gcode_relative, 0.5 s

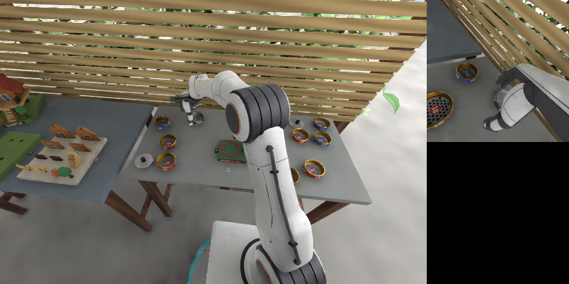R 703 399 102, -5 8 -99, 88 47 -1, 108, tips 21 2 177, 34 131 178, 9 131 178, -14 57 94, -30 56 84. Base. Camera 18 167 736, 63 8 -77, 12 -99 0

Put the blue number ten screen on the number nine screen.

G91 G1 X12.1 Y115.5 Z-18.5 A-0.1 B0.4 C-1.5 S108.0
